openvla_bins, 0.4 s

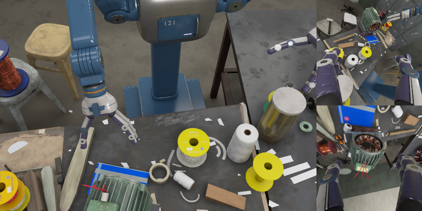R -139 100 873, 16 90 41, 99 -13 -10, 126, tips 0 -75 145, 12 74 147, -12 74 147. L 376 -103 886, -71 64 29, -67 -74 -2, 126, tips 0 75 145, 12 -74 147, -12 -74 147. Camera 1128, -1 -56 -83

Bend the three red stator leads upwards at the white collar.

done
